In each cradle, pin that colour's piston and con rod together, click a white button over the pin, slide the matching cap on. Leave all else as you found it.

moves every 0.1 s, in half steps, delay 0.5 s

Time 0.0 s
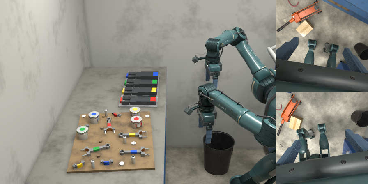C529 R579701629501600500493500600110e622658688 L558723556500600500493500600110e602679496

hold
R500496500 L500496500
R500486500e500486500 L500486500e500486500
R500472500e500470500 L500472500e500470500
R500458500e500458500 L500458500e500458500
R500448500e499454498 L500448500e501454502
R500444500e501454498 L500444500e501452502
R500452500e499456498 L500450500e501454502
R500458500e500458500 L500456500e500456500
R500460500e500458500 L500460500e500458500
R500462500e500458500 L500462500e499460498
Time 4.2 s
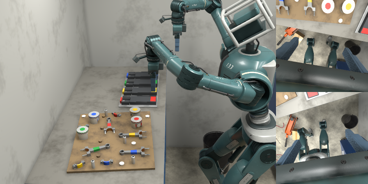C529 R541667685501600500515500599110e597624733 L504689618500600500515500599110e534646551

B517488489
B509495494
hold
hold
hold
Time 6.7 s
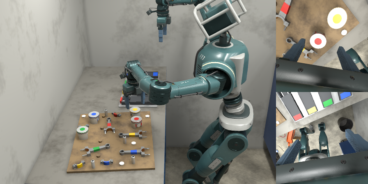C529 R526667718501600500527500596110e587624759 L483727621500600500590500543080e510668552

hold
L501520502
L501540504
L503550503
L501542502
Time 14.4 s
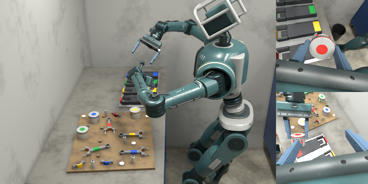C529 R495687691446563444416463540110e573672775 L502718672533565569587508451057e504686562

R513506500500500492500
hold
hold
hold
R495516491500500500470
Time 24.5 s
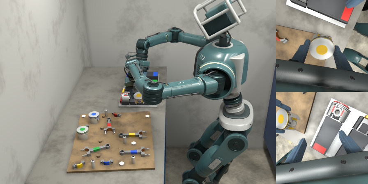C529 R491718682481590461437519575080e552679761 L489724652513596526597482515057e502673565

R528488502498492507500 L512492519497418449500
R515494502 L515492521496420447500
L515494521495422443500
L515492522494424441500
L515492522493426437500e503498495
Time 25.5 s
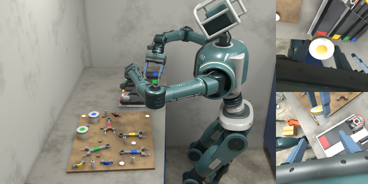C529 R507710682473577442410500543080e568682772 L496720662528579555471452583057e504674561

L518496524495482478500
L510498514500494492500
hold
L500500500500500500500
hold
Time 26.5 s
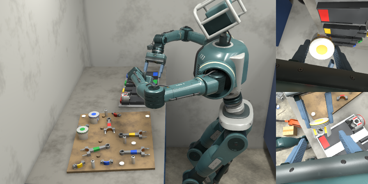C529 R507710682473577442410500543080e568681772 L503718671534564568410502543057e503674562

R486536475
R487528479
R494518487
hold
hold
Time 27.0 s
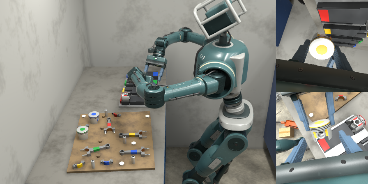C529 R506715679468577445412496547080e565683771 L503718671534565568410502543057e503674562

hold
hold
R500500500500500500460
R500500500500500500460
R500500500500500500460
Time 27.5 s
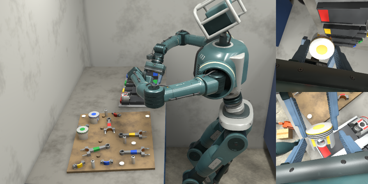C529 R504721674467577445412496547080e561686768 L503718671534565568410502543057e503674562

R500500500500500500460
R500500500500500500460
R500500500500500500490
R500500500500500500490
R500500500500500500490
hold
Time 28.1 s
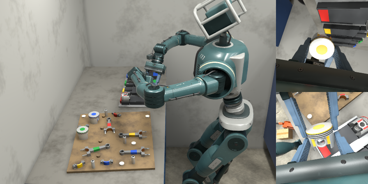C529 R504721674467577445412496547058e561686768 L503718671534565568410502543057e503674562

hold
hold
hold
L500498500500500500523
hold
hold
R500498500
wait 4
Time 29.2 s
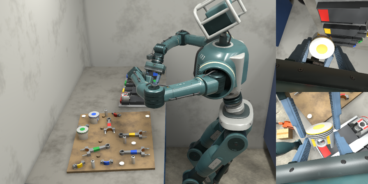C529 R504721674467577445412496547057e561686768 L503718671534565568410502543075e503674562

R489500512503506495500 L493488485
R478500524504512486500 L482478468
R468500537506522477500 L459474448500502506500e517488468
R460502546507532469500 L436482434498506515500e519484467
R453502556509544462500 L414494424494512529500e516488472
R449502560512552459500 L402508419488520543500
R450502561517558459500 L395520417484528555500
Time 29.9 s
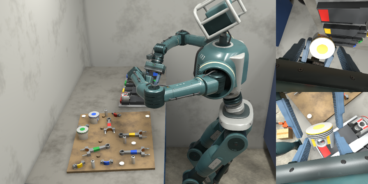C529 R503721675467577446413497548057e561686768 L502717671534565568410502543080e504674561

R452504561519560461500 L392526420481534560500
R450504561522562464500 L389526419475538562500
R450508561524562468500e459468454 L389524419471542561500e498484507
R450518563525560471500e460474452 L391524418466544561500e492482515
R450528561525556478500 L389522419463546557500e491488517
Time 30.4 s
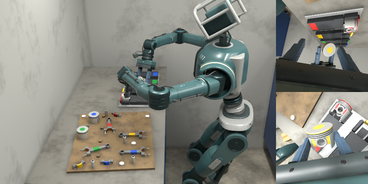C529 R491722689479591463439517577057e553679762 L482715651524575561417483553080e508671554

R460542548519542486500 L389522417460548552500e489494520
R475548529512526492500 L391524416457546545500e490496522
R490546514 L391522418458542540500e485500527
R495534504 L392522422460540533500e487504531
R499518502 L403524429468532525500e483512534
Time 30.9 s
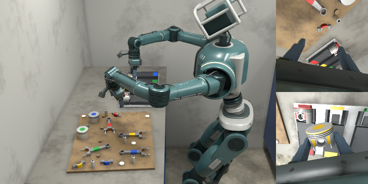C529 R479724704494599488488511599057e544674753 L457721632499592540453465581080e507669555

R500506500500500500500 L419528439476522518500e481516535
L446530460486510510500
L471530480
L486520494499500502500
hold
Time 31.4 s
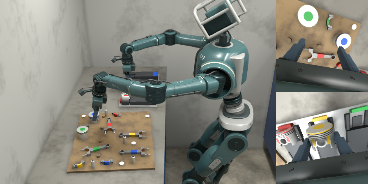C529 R473735711500600499510501599057e539677746 L428726611473596511500488599080e504668561

hold
hold
R502510499 L501520502
R502524499 L501540502
R501532502 L499550502
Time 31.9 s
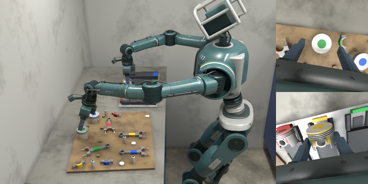C529 R473736711500600499510501599057e539677746 L416733601467594503511500599080e501672567

R499530502 L498542501
R500528500 L500526500
R499526498
R499514498
hold
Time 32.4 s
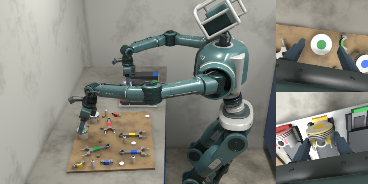C529 R473739711501600499510501599057e539679746 L416738601467594503511500599080e501676568

hold
R500502500500500500523 L500500500500500500460
L500500500500500500460
L500500500500500500460
L500500500500500500460
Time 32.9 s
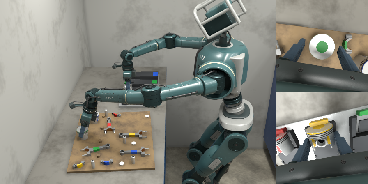C529 R473744711500600499510501599057e539682746 L415743601466594503511500599080e501677568

L500500500500500500460
L500500500500500500490
L500500500500500500490
L500500500500500500490
hold
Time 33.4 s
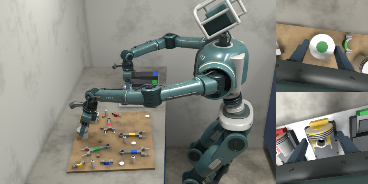C529 R473745711500600499510501599078e539682746 L415743601466594503511500599059e501677568

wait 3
R500486500 L500476500
R502470499 L503452503500502500500
R505450496 L519424515503512497500
R514440491498498501500 L542414533506524494500e511460474
R527434479489480505500 L568426559511544488500e517462468
R540434467479458513500 L594452580515564487500
R546444461475444520500e544488555 L610476592523580487500
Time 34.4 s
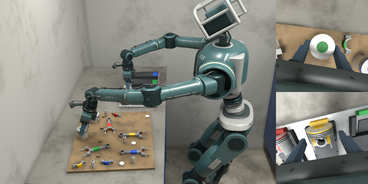C529 R473743711500600499510501599080e539682746 L415740601466594503511500599057e501677568

R548456458474440525500 L615488596528588489500
R549464456475438529500 L614494592536590495500
R547470456476440530500 L612494593542590502500e510532478
R547472456477440534500 L609492590549586508500
R549472456478442538500 L611492589552584513500
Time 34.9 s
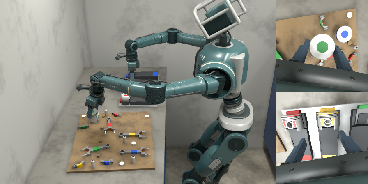C529 R480727706495599488490511599080e543676752 L431723615478595522546490588057e504669561

R552472457481446539500 L611492589557580516500
R554472456483450541500 L612490591561574521500
R550474459488458535500 L614488591564564524500e502556508
R545476463490470528500 L612488587564556524500
R535482472495482518500e517500509 L604490579557544522500
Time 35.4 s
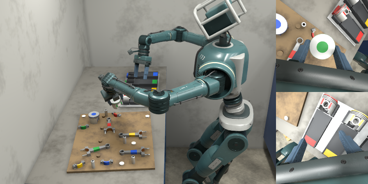C529 R492718694481590461436519575080e556679764 L460721639510581558593471523057e507676554

R524488482e508492506 L591492570547532517500
R512494490498498501500 L567492555531518511500
L547498536516510505500
L522498516
R500500500
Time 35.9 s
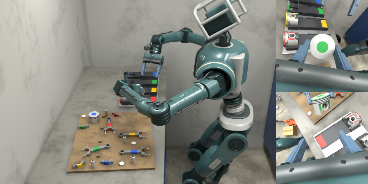C529 R505711684473577443411502545080e566684771 L490718661540548579590498456057e508691555

L500500500
L500500500500500500500
R500502500
R493512492500494494500
R488524483498488488500
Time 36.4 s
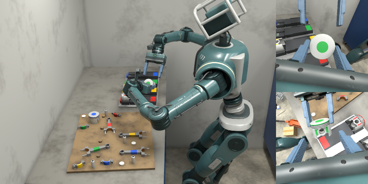C529 R507710682473576441410501543080e568683772 L503717672547535581583514446057e509700559

R485536473496490489500
R487540471498496494500
R490536474
R492528480
R496516487
R498506494
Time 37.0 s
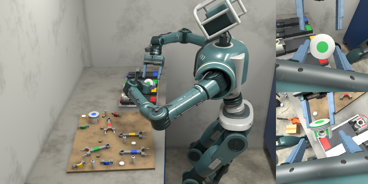C529 R506713680480577440408506538080e565684770 L503717672547535581583514446057e508700559

hold
hold
R500498500500500500460
R500498500500500500460
R500500500500500500460
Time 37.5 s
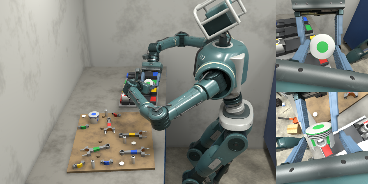C529 R503721674481577439408507538080e559688766 L503717672547535581583514446057e508700559

R500500500500500500460
R500500500500500500460
R500500500500500500490
R500500500500500500490
R500500500500500500490
hold
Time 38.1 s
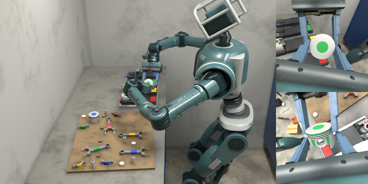C529 R503721674481577439408507538061e559688766 L503717672547535581583514446057e508700559

hold
hold
hold
L500500500500500500523
hold
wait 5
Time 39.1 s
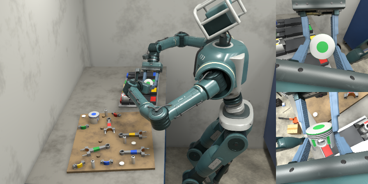C529 R504721674481577439408508538057e559688766 L503717672546535581583514447062e509700559

hold
R494498514501504496500 L488494483
R487500531503510491500 L474488464498500499500
R477500549506516486500 L446490448486494494500e504472478
R471502563511524480500 L423498440471484488500e497458484
R466502580515534473500 L411508442450470480500e489440493
R461502591519544465500 L410518446432456475500e483434505
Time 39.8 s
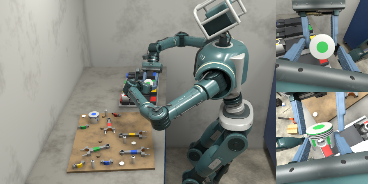C529 R504721674482577439408508538057e559688766 L503717672546535581583514447080e509700559

R459502598522552462500 L415520455427446472500e481434514
R457502599524556463500 L419522460428438476500e483438520
R457502599525560467500 L421522461431432479500e481438527
R459502598527562471500 L423522461436428484500
R460504600528562475500 L423520459440422489500
